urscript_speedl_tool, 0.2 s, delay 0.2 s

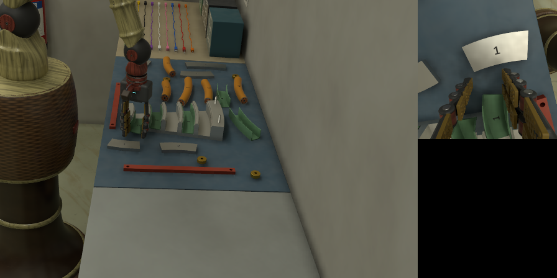R -155 894 1505, 0 100 1, -97 0 23, 47. Base. Camera 935, 5 51 86, 100 -10 0

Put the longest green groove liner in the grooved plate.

speedl(in_tool([-0.090, -0.002, 0.000, -0.01, 0.00, -0.27]), a=5)
rq_move(163)
set_base([0.000, 0.000, 0.00])
